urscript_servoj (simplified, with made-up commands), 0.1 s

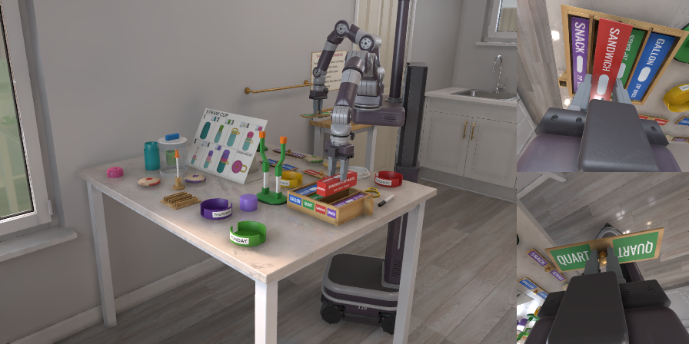R joints 21 10 42 104 1 23 21, 354 -299 1069, 1 0 -100, -69 -72 -1, 17. L joints 83 55 16 64 0 46 -25, 124 693 1024, 0 -1 -100, 85 -53 1, 41. Torso joints 877. Base. Camera -21 2277 1555, 26 -91 -32, -96 -27 0
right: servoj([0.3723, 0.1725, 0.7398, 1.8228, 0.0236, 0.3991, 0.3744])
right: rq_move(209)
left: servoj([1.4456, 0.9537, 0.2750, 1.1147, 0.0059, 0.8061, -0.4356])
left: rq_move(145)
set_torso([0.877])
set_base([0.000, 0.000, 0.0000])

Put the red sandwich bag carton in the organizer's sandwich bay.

right: servoj([0.3741, 0.1731, 0.7396, 1.8221, 0.0234, 0.3993, 0.3730])
right: rq_move(225)
left: servoj([1.4507, 0.9901, 0.2700, 1.0840, 0.0025, 0.7965, -0.4253])
left: rq_move(152)
set_base([0.000, 0.000, 0.0002])
